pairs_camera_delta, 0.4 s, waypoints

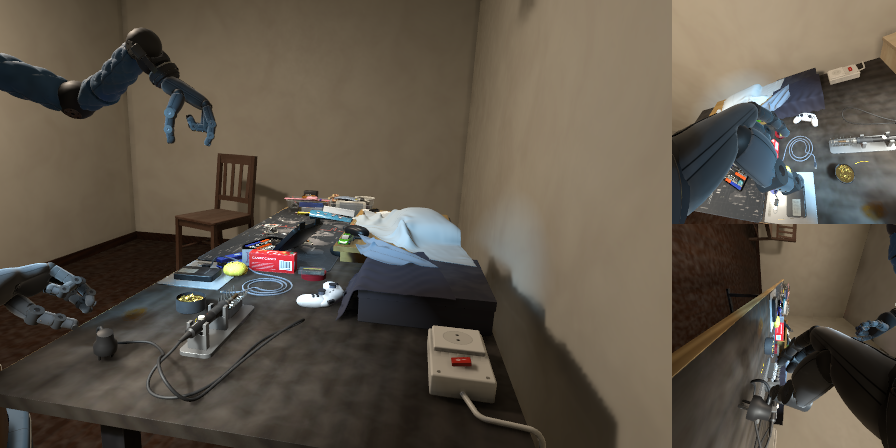R -440 151 732, 81 53 26, 1 -45 89, 31, tips 17 23 123, 26 71 124, 6 70 124, -13 41 66. L -318 -188 947, -4 100 3, -97 -3 -25, 41, tips 17 -5 123, 27 -82 125, 6 -44 75, -13 -40 67. Camera 390, 4 -98 -21

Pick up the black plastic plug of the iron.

R: position x=+32 y=-73 z=-18 rotation rx=-1.4 ry=+2.7 rz=+5.8 grip=-1 thumb thumb_x=+0 thumb_y=+1 thumb_z=+0 index index_x=+0 index_y=-1 index_z=+0 middle middle_x=+0 middle_y=+0 middle_z=+1 ring ring_x=+0 ring_y=-1 ring_z=+1 | L: position x=-21 y=+57 z=-44 rotation rx=-9.0 ry=+14.7 rz=+1.6 grip=-12 thumb thumb_x=+0 thumb_y=-4 thumb_z=+0 index index_x=+0 index_y=+4 index_z=+0 middle middle_x=+0 middle_y=+0 middle_z=-1 ring ring_x=+0 ring_y=-1 ring_z=+0
